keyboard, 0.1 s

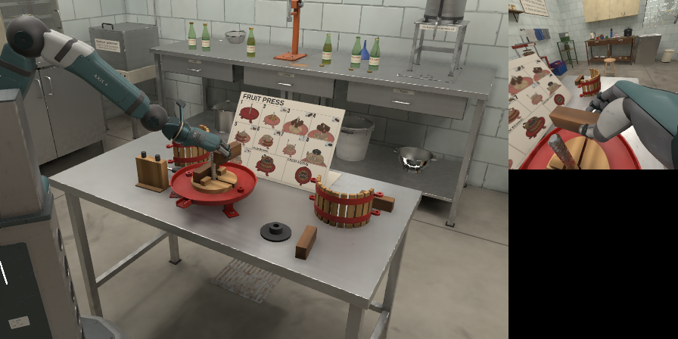R -95 526 1195, 40 69 61, 83 1 -55, 24, tips 16 24 125, 22 63 126, 4 64 125. Base. Camera 716, 0 44 90, 100 -1 0

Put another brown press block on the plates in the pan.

> a5 f13 w3 x15
